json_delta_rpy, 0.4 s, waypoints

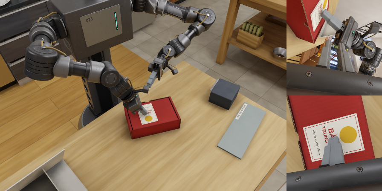R 564 -50 85, 22 42 -88, 93 -37 6, 0. L 475 43 144, 49 -86 -16, 16 -9 98, 14. Base. Camera 1157 -430 938, -58 37 -73, 57 82 -3

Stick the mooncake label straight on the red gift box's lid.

{"right": {"position": {"x": -10.1, "y": 3.5, "z": 7.8}, "rotation": {"roll": -0.1, "pitch": 0.0, "yaw": 0.0}, "grip": 0.01}, "left": {"position": {"x": 0.0, "y": 0.2, "z": 0.7}, "rotation": {"roll": -0.1, "pitch": 0.0, "yaw": -0.1}}}
